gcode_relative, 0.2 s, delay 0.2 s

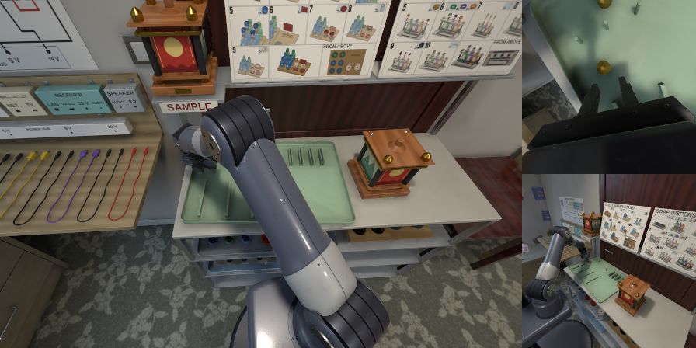R 569 320 32, 26 -5 -96, -20 -98 0, 37. Base. Camera 16 151 691, 62 -4 -78, -6 -100 0

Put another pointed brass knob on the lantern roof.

G91 G1 X13.1 Y-2.5 Z-3.8
